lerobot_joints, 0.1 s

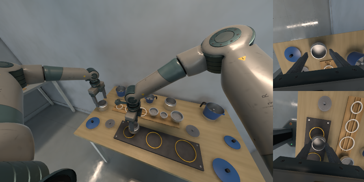R joints 113 -9 -122 106 -74 51 15, 441 125 102, 0 0 -100, 100 -5 0, 59. L joints 105 61 -123 98 -86 69 -59, 585 456 85, 0 0 -100, 100 -5 0, 96. Torso joints 755. Base. Camera 139 26 641, 75 20 -63, 26 -96 0
{"right_j1.pos": 112.8, "right_j2.pos": -9.0, "right_j3.pos": -122.3, "right_j4.pos": 105.8, "right_j5.pos": -73.7, "right_j6.pos": 51.2, "right_j7.pos": 15.4, "right_grip.pos": 46, "left_j1.pos": 104.7, "left_j2.pos": 61.1, "left_j3.pos": -122.6, "left_j4.pos": 97.6, "left_j5.pos": -85.6, "left_j6.pos": 69.4, "left_j7.pos": -59.3, "left_grip.pos": 75, "t1.pos": 755.2, "forward.pos": 0.0, "left.pos": 0.0, "turn_left.pos": 0.0}

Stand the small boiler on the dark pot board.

{"right_j1.pos": 110.0, "right_j2.pos": -10.8, "right_j3.pos": -121.7, "right_j4.pos": 105.3, "right_j5.pos": -76.9, "right_j6.pos": 51.6, "right_j7.pos": 19.0, "right_grip.pos": 39, "left_j1.pos": 104.7, "left_j2.pos": 61.0, "left_j3.pos": -122.6, "left_j4.pos": 97.6, "left_j5.pos": -85.6, "left_j6.pos": 69.5, "left_j7.pos": -59.2, "left_grip.pos": 75, "t1.pos": 754.2, "forward.pos": 0.0, "left.pos": 0.0, "turn_left.pos": 0.0}
